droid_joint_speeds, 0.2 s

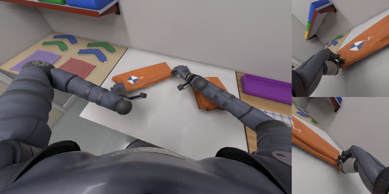R joints 34 50 -53 103 13 -24 47, 612 -178 28, 48 22 -85, 77 36 53, 0, tips 19 49 121, 23 59 126, 4 54 125, -12 49 122, -28 51 109. L joints 79 32 -119 130 14 -111 130, 449 160 32, 35 16 -92, -84 -39 -38, 0, tips 13 -59 116, 25 -55 125, 3 -53 124, -12 -50 122, -28 -52 110. Torso joints 668. Camera 117 3 544, 51 2 -86, 4 -100 0

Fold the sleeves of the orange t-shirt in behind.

[0.12, 0.12, -0.14, 0.10, 0.21, -0.15, -0.06, 1.00, 0.000, 0.000, 0.000, 0.000, 0.000, 0.000, 0.000, 0.000, 0.000, 0.000, 0.000, 0.000, 0.000, 0.000, 0.000, -0.02, -0.02, 0.03, 0.04, 0.13, 0.02, 0.04, 1.00, 0.000, 0.000, 0.000, 0.000, 0.000, 0.000, 0.000, 0.000, 0.000, 0.000, 0.000, 0.000, 0.000, 0.000, 0.000, -0.003]
